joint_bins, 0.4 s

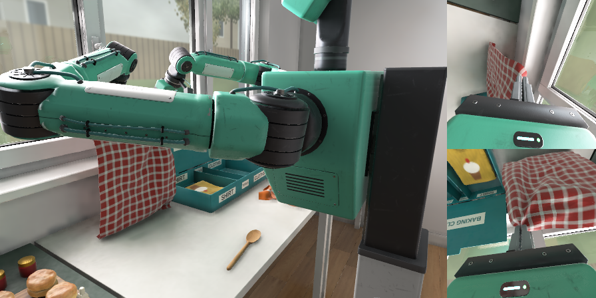R joints 104 26 -87 96 72 -87 71, 681 -68 412, 54 0 -84, 1 100 0, 2. L joints 98 41 -80 102 70 -87 -30, 682 183 410, 54 -1 -84, 84 -1 54, 2. Torso joints 689. Base. Camera -148 732 543, 55 -80 -24, -82 -57 0

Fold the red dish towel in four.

128 134 126 154 140 121 147 0 125 138 129 154 139 118 144 8 128 128 128 128
